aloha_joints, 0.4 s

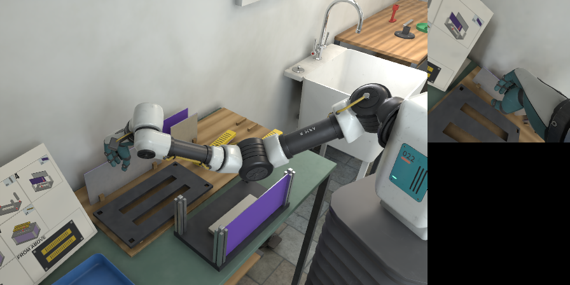R joints 49 25 67 -12 -89 45, 583 -526 1034, 2 -3 -100, 47 -88 4, 21, tips 15 29 125, 21 65 126, 4 64 125, -13 65 122, -27 67 109. Torso joints 380. Base. Camera 757 325 1742, -40 -70 -60, -88 47 4
[0.857, 0.428, 1.163, -0.204, -1.552, 0.780, 0.21, 0.015, 0.029, 0.125, 0.021, 0.065, 0.126, 0.004, 0.064, 0.125, -0.013, 0.065, 0.122, -0.027, 0.067, 0.109, 0.380, 0.000, 0.000, 0.000]

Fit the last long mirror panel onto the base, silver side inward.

[0.802, 0.602, 1.137, -0.041, -1.461, 0.744, 0.21, 0.015, 0.029, 0.125, 0.021, 0.065, 0.126, 0.004, 0.064, 0.125, -0.012, 0.065, 0.122, -0.028, 0.067, 0.110, 0.380, 0.000, 0.000, 0.000]
